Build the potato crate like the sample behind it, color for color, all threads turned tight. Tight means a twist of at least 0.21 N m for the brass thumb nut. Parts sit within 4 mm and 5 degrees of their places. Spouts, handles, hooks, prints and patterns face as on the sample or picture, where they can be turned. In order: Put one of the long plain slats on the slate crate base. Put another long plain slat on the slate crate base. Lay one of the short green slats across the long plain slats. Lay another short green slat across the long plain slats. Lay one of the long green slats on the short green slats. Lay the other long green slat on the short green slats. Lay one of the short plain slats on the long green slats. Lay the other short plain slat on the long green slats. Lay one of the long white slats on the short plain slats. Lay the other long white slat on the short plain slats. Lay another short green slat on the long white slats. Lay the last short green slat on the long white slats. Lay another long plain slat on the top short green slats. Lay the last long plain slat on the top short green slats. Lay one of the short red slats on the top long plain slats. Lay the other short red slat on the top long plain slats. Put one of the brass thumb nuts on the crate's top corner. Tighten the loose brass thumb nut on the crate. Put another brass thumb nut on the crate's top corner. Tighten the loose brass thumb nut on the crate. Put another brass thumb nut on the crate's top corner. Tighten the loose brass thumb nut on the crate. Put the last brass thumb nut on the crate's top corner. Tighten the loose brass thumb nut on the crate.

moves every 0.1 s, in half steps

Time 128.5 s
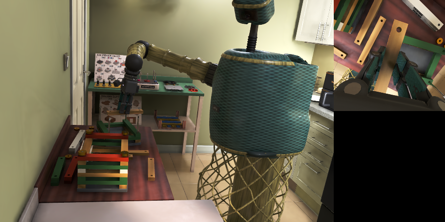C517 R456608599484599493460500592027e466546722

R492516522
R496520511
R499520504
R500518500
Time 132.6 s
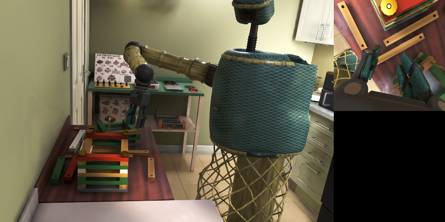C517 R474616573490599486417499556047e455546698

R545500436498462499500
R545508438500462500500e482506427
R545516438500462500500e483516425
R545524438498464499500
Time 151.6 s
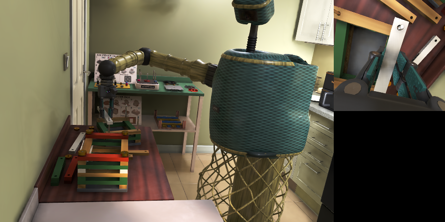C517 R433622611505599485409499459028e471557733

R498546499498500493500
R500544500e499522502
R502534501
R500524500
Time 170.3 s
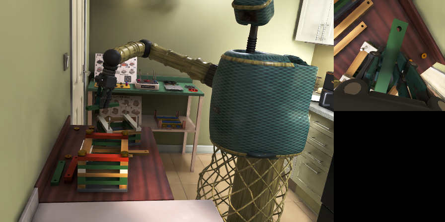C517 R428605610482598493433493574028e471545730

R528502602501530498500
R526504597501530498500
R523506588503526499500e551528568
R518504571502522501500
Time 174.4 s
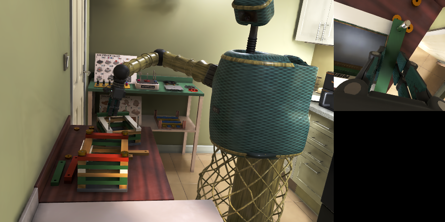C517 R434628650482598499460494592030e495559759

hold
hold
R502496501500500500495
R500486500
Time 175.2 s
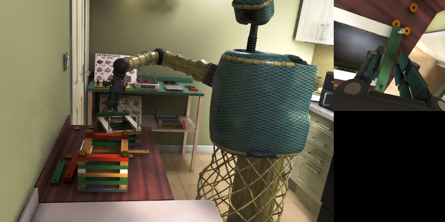C517 R434618647482598498458494591034e494557758

R484454422500478500500
R481474403502474501500
R479492396502472501500
R479498396500470500500
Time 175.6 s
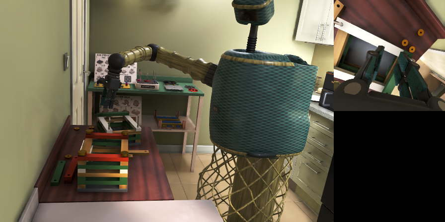C517 R429612628482598496442493581034e480550744

R480500394498470499500
R479500396499470502500e445488418
R480500394499470502500e449492415
R482500395499470502500e453492414
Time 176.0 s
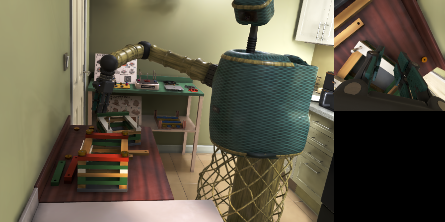C517 R424612605484598492425493566034e467546725

R479500396499470502500e456490411
R479500396498472499500e460494412
R479498396498472499500e463498409
R480500394499470502500e467502411
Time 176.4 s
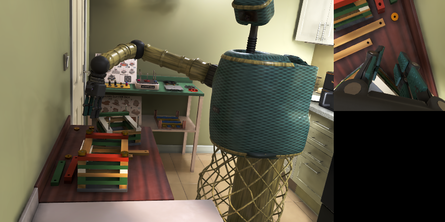C517 R419612582487598488412494548034e458545705

R480500394499470502500
R479500396499470502500
R479502396499470502500
R478506398497470501500
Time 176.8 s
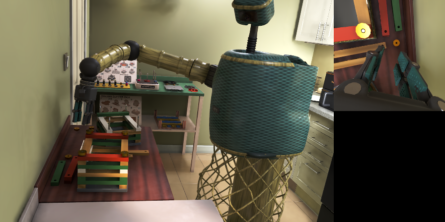C517 R414612559489598486404493527034e452545683

R478512398497470501500
R478524400499470502500e487528403
R481534403499470502500
R482540410497472501500
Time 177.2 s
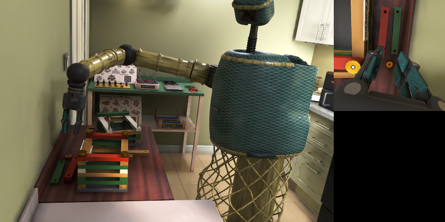C517 R409617537493598484400494504034e448550661

R483544421497474501500
R486542439499478502500
R489536455499484504500
R492526469499488502500
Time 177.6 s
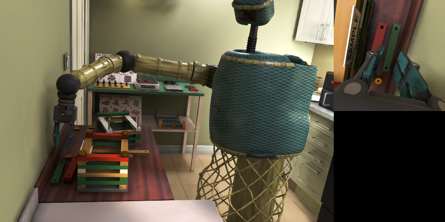C517 R406626523496598482401493487034e448557646

R494516481499492502500
R496510488499496502500
R498508493
hold
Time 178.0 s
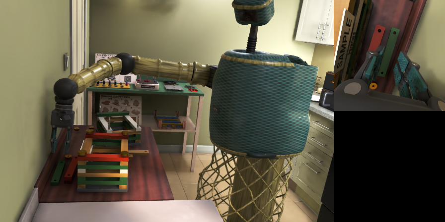C517 R405629520496598482402493483034e448559642

R500500500
hold
hold
R501512498
R499530497
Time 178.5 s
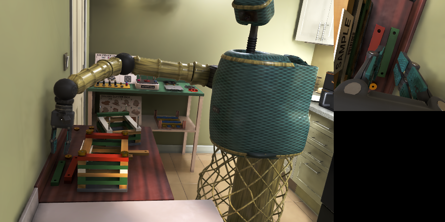C517 R405630519496598482402492483034e448559642

R498552495
R496568494500502500500
R495572496
R495566496
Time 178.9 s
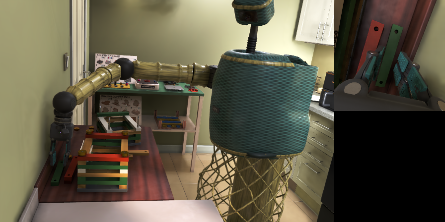C517 R404641519496598482402493484034e448566640

R497548497
R500532500
R500518500
R500512500
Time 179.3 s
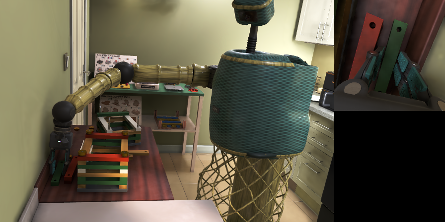C517 R403651518496598482402493484034e449570638

R500506500
hold
R500500500500500500466
hold
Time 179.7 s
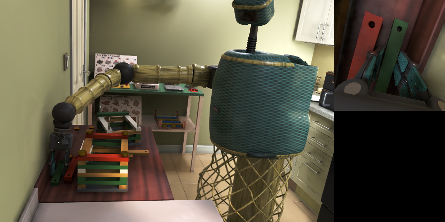C517 R403652518496598482402493484029e449571638

hold
hold
hold
hold
R502484501
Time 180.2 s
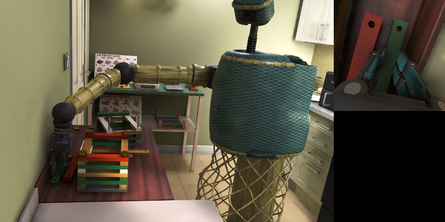C517 R403652518496598482402493484028e449571638

R502466501
R501442503500498500500
R504424506500496500500e498470516
R510404514500490500500
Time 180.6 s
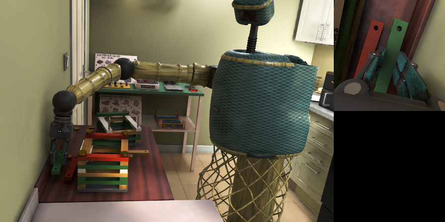C517 R404638519496598481402492481028e448565641

R517398523500484500500
R525398535500478500500
R534408547501470498500
R537426555501464498500
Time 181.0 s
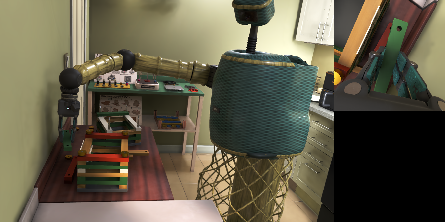C517 R410617528499598481407492463028e448555651

R540442560501462498500
R541456560501462498500
R540466558501462498500
R542476558503460499500
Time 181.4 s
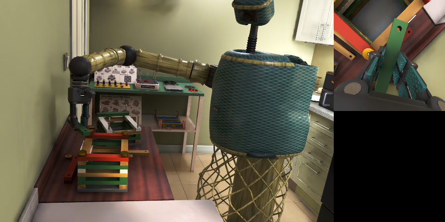C517 R419608541505598481422492438028e449550666

R542482558503460499500
R540486560501462498500
R540488560501462498500e505510555
R541490560503460499500
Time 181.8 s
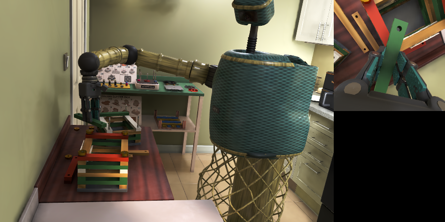C517 R428605554510598484443492418028e450551678

R541492560503460499500
R541492560501462498500
R541496560501462498500
R541498560503462499500
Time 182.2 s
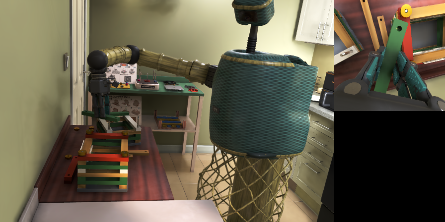C517 R438604567514598488469493405028e452551690

R541500560503460499500
R541500560501460498500
R541502560501462498500
R541504560500462500500e514514544
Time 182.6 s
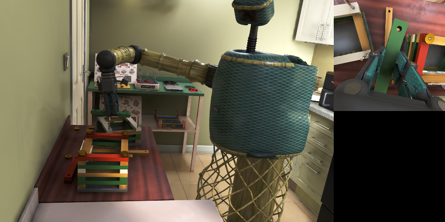C517 R447604580517598493498493400028e455552701

R540504558502462501500
R540506560503462499500
R540508558503462499500
R537508550501466498500
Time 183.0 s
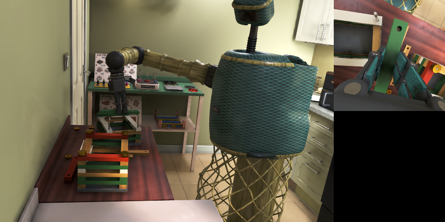C517 R456606592518598498526494404028e459554712

R530508541501474498500
R519506529501482498500
R514504520502486501500
R508502512502492501500
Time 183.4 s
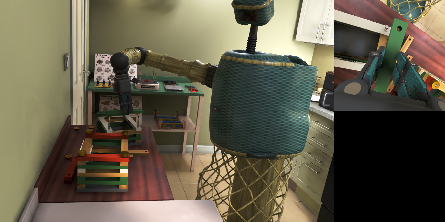C517 R460607599518598501539494408028e462555717

R506502507500496500500
hold
hold
hold
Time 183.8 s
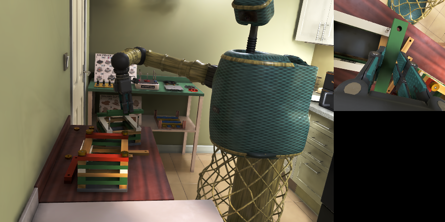C517 R460607599518598501540494408028e462555718

R497504507
R493508519
R492516521
R494522515e505516510
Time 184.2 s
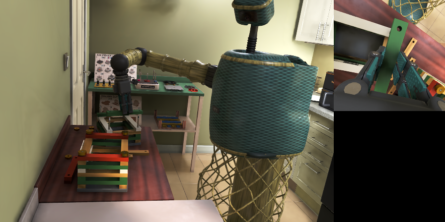C517 R459610603518598501540494408028e464556721

R496522505e502518507
R498520499
R503516499
R502512501
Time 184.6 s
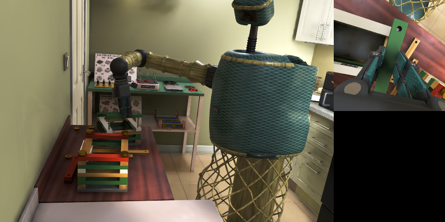C517 R459614603518598501540494408028e464559722

R500506500
hold
hold
R502500501495500502500
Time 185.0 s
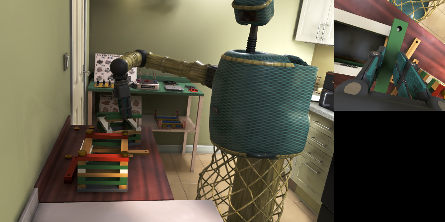C517 R458615603518598501540493408028e464560722

R503506503490500503500
R502518505
R500530500
R501542496505500498500
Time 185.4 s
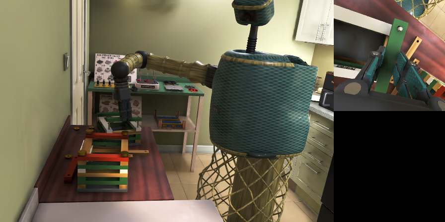C517 R458620604517598497540490409028e465562725

R500544496510500497500
R501536498507500498500
R501526498
R501518498
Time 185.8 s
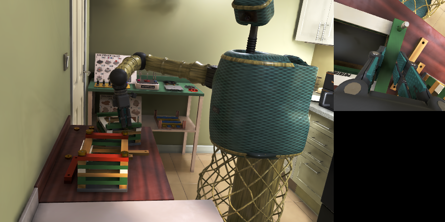C517 R458627603519598501540494408028e463564722

R501512498
hold
hold
R502500501
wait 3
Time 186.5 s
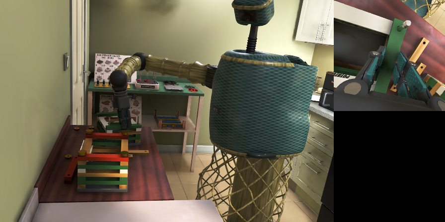C517 R458628603519598501540494408028e463564722

R501500498500500500511
hold
hold
R500500500
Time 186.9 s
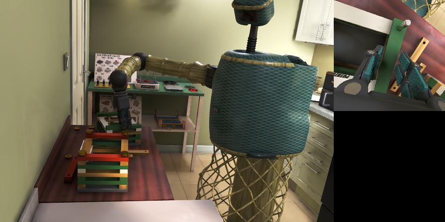C517 R458628603519598501540494408039e463564721

R500494500500500500497
R500482500
R501466496e500492500
R504450489502502501500e495484490
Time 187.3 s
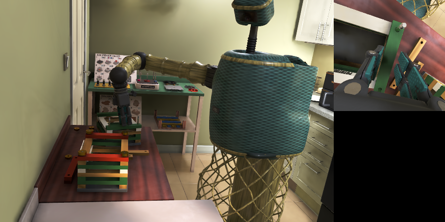C517 R459623603519598501539494408036e463563722

R512458468504508501500e485482471
R522488440504514501500e473490445
R528518425504518501500e468500426
R527532427506518502500e469508429
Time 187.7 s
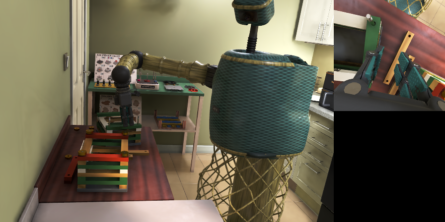C517 R463622590517598502529497404036e458561711

R523532438504516501500
R519526454502514501500
R513518466502510501500
R509514476502506501500
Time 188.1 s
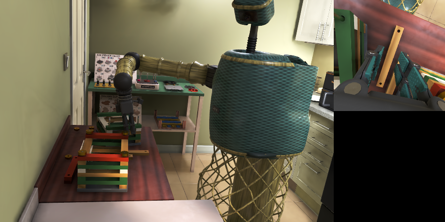C517 R466627581517598504520500402036e454562699

R506510483500504500500
R504506491
R503502497
R503500499
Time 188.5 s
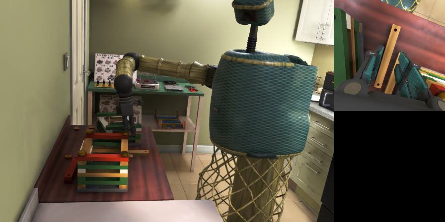C517 R467629579517598503519500402036e453563697

hold
hold
hold
R504514500500502500500
R506530500
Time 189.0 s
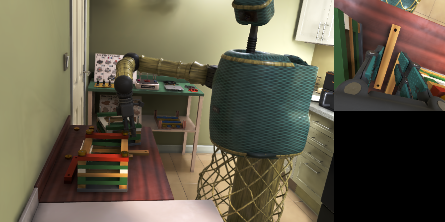C517 R468631579517598503518500402036e453563697

R510550502
R513566500500502500500
R511572500
R506566500e500538496
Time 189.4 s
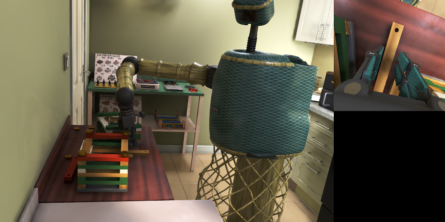C517 R470645579518598503517500402036e452569696

R502550501e500530500
R500534500e500518500
R501518498e500510500
R503512499
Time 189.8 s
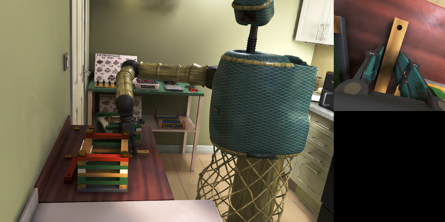C517 R470652579518598503517500402036e452574695

R500506500
R500502500
hold
R502498501500500500464
